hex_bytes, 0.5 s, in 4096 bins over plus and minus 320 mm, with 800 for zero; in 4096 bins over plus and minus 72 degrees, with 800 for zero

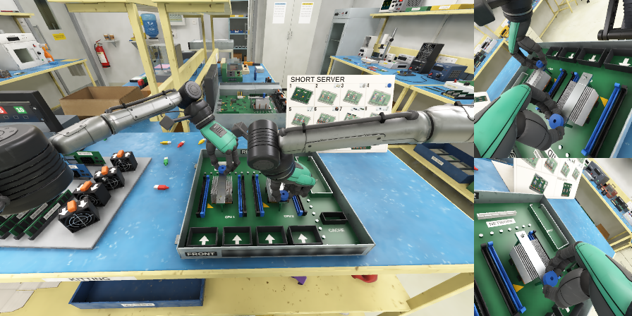R 118 352 301, -2 100 1, 86 2 51, 18, tips 14 30 124, 24 63 125, 6 63 125, -10 43 56, -22 42 51. L -43 351 403, 0 100 2, -88 -1 47, 18, tips 17 -29 124, 24 -62 125, 6 -63 125, -10 -43 56, -22 -41 51. Base. Camera 433, 0 61 79, 100 0 0

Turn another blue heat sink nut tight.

8038058047FC7F6AC1F7780A8067FE7FE7F68008008008008008008008008008007FE80D8027FE806AD0F737FB80A804800800800800800800800800800800800800800800800
